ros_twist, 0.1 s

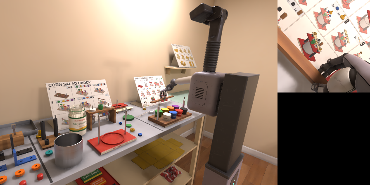R 606 -382 922, 0 0 -100, 100 2 0, 18, tips 12 23 104, 20 54 106, 4 54 105, -8 34 50. Base. Camera -290 834 1317, 69 -68 -23, -69 -72 6

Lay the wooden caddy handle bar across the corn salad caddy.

twist: {linear: {x: -0.019, y: 0.015, z: 0.225}, angular: {x: 0.01, y: -0.01, z: 0.26}}
gripper: {position: 0.003}
thumb: {thumb_x: 0.000, thumb_y: 0.000, thumb_z: 0.000}
index: {index_x: 0.000, index_y: 0.000, index_z: 0.000}
middle: {middle_x: 0.000, middle_y: 0.000, middle_z: 0.000}
ring: {ring_x: 0.000, ring_y: 0.000, ring_z: 0.000}
cmd_vel: {linear: {x: 0.000, y: 0.000}, angular: {z: 0.00}}
